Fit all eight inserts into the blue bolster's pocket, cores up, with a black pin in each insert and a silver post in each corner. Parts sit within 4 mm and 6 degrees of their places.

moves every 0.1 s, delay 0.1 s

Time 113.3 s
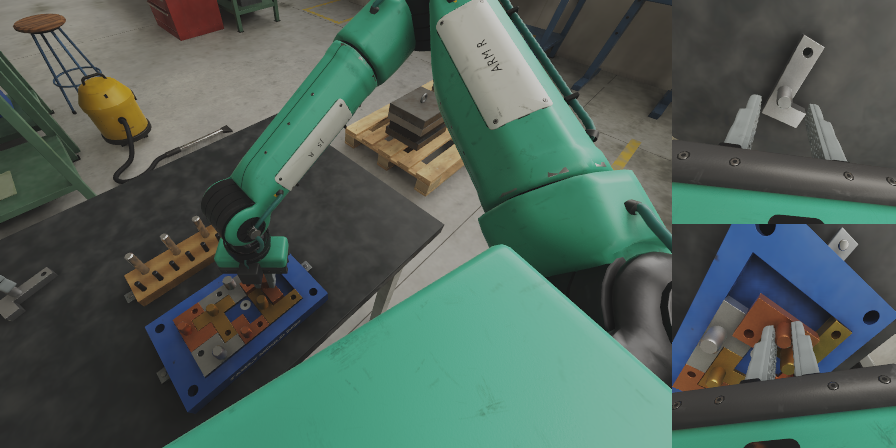C553 R471630311500600500600500500016e534525358 L341629310500600500597500477045e350563217

R502502499
R501502499
hold
hold
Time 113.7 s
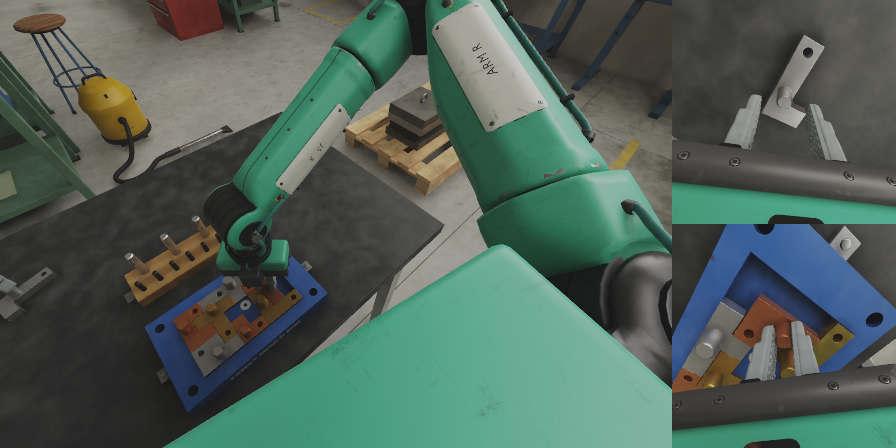C553 R471632311500600500600500500016e533527358 L341629310500600500597500477045e350563217

R501499499 L502504499
R502500499 L502510499
L502513500
R501501499500500500510 L501513500500500500482
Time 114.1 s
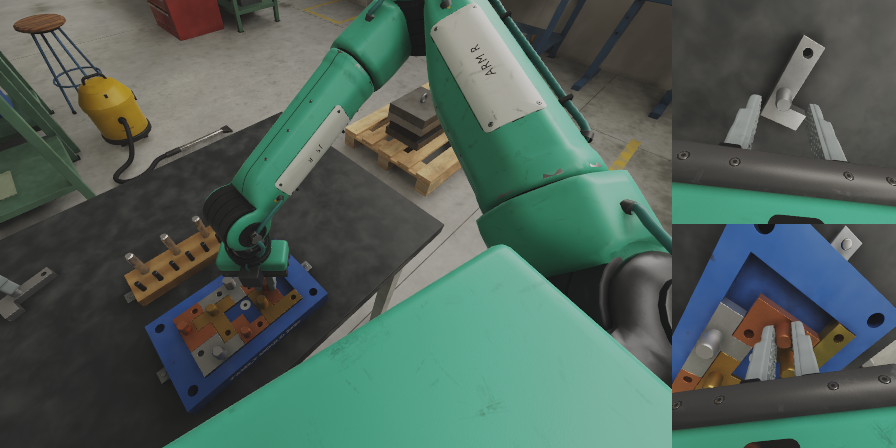C553 R470632311500600500600500500016e533527358 L341631310500600501597500477045e350564217

R501501500500500500508 L501511499
R501499500 L501507499
R502490499e504493499 L502503500
R502481500e507487498 L502501500500500501473
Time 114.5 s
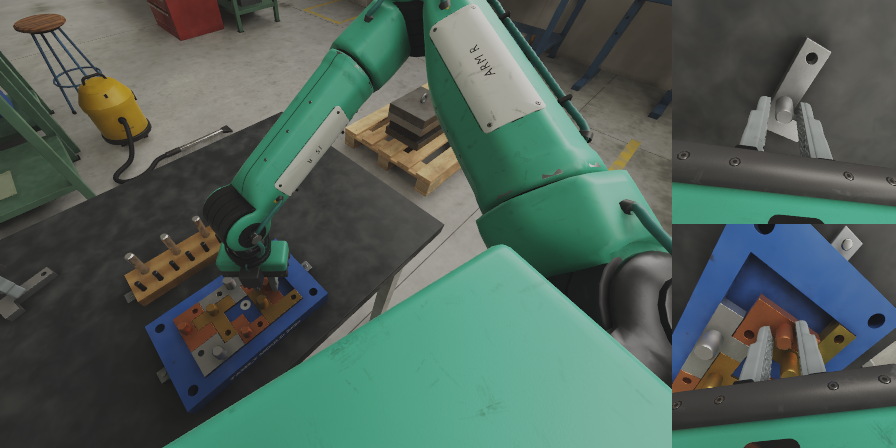C553 R471632311500600500600500500024e533527358 L341637310500600500597500477027e351566218

R501480503e509489499
R501483508500501500521e511492500
R499484519e516495501
R498484529e521497503 L502498499
